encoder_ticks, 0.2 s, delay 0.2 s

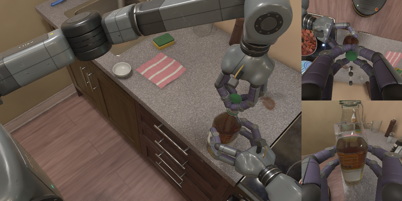R joints -55 111 14 106 27 47 132, 616 -205 141, 32 92 -25, 95 -33 0, 65, tips 22 -42 175, 22 42 175, -22 43 175, -22 -42 176. L joints 93 -8 -68 48 -103 108 153, 615 -198 302, 0 0 -100, -14 99 0, 0, tips 23 6 175, 22 -8 175, -22 -14 175, -22 13 174. Torso joints 708. Camera 169 -359 850, 41 46 -79, 72 -69 -3
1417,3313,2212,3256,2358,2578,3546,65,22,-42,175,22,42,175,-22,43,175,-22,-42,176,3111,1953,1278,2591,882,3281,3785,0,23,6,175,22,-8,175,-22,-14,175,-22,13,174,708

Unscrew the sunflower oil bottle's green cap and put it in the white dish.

1419,3311,2211,3256,2356,2579,3546,51,22,-26,172,22,19,171,-22,18,170,-22,-17,170,3145,2114,1179,2746,1011,3250,3802,0,22,-12,166,22,18,161,-22,11,163,-22,-10,163,708
